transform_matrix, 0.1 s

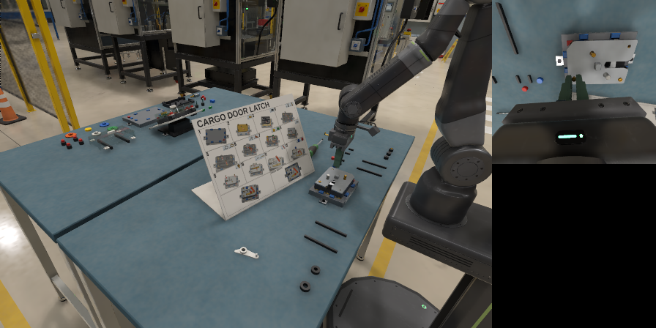R 372 43 77, 0 0 -100, -7 100 0, 8. Base. Camera 141 887 553, 51 -69 -52, -80 -60 2
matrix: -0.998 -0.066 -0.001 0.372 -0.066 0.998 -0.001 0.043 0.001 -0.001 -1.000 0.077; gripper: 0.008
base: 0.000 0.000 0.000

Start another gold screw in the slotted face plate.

matrix: -0.998 -0.066 0.000 0.374 -0.066 0.998 -0.001 0.042 0.001 -0.001 -1.000 0.075; gripper: 0.000
